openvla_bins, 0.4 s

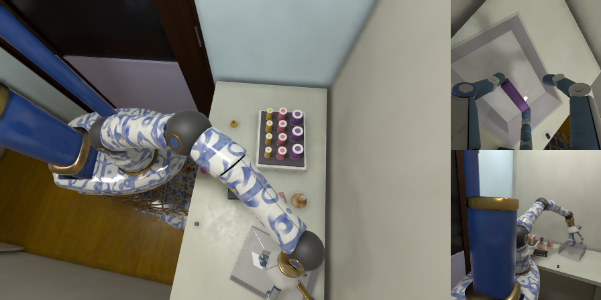R 138 361 626, -7 66 75, -100 1 -9, 75, tips 0 -48 147, 36 20 147, -41 24 147. Base. Camera 831, -10 -36 -93

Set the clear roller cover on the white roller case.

127 124 119 128 128 128 94 128 136 127 121 124 126 138 123 126 128 128 128
